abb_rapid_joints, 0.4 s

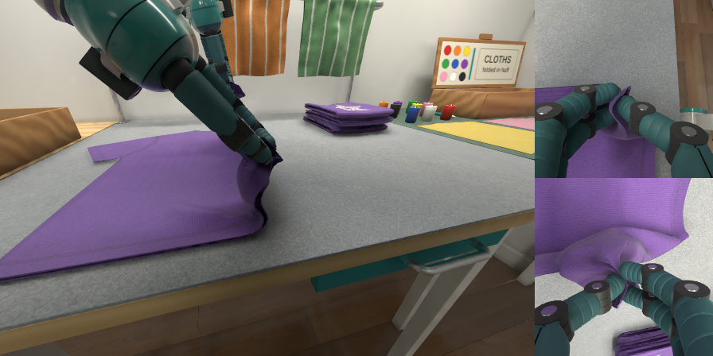R joints 123 35 -78 68 83 -97 60, 627 -54 904, 18 -21 -96, 98 0 18, 0, tips 0 -8 145, 12 4 147, -12 5 146. L joints 89 51 -59 132 -106 60 -82, 358 -62 854, 1 -66 -75, -100 0 -1, 0, tips 0 2 145, 12 -12 147, -12 -13 146. Torso joints 369. Base. Head -15 28. Camera 181 -24 919, 85 -23 -47, -26 -97 0
T_ROB_R: MoveAbsJ [122.6,34.6,-77.9,67.6,82.7,-96.9,59.9], vmax, fine, tool0;
T_ROB_R: g_MoveTo 0.0;
T_ROB_R: Set_thumb [0.0,-7.7,144.6];
T_ROB_R: Set_index [11.5,4.5,146.5];
T_ROB_R: Set_middle [-11.5,4.6,145.8];
T_ROB_L: MoveAbsJ [89.2,51.4,-58.9,132.1,-105.9,59.6,-81.7], vmax, fine, tool0;
T_ROB_L: g_MoveTo 0.0;
T_ROB_L: Set_thumb [0.0,1.9,144.9];
T_ROB_L: Set_index [11.5,-12.1,146.8];
T_ROB_L: Set_middle [-11.5,-12.7,146.0];
Set_torso [369.5];
Set_base [0.0,0.0,0.0];
Set_head [-15.1,28.0];

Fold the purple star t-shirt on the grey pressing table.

T_ROB_R: MoveAbsJ [123.2,28.4,-79.1,63.0,80.5,-97.0,61.8], vmax, fine, tool0;
T_ROB_R: Set_thumb [0.0,18.4,128.7];
T_ROB_R: Set_index [11.5,-17.1,134.4];
T_ROB_R: Set_middle [-11.5,-15.9,135.0];
T_ROB_L: MoveAbsJ [82.3,56.7,-56.7,134.4,-106.1,52.0,-87.1], vmax, fine, tool0;
T_ROB_L: g_MoveTo 0.2;
T_ROB_L: Set_thumb [0.0,-24.5,127.0];
T_ROB_L: Set_index [11.5,11.2,135.3];
T_ROB_L: Set_middle [-11.5,8.8,136.0];
